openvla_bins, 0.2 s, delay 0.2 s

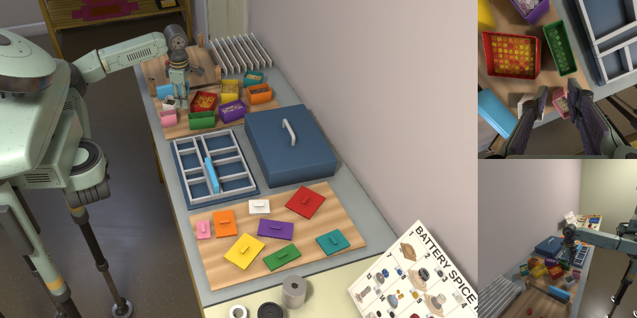R -199 -211 1587, 1 72 69, -17 69 -71, 33. Base. Camera 1082, -1 -71 -70

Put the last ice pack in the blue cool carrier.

117 108 149 128 108 107 69 128 128 128
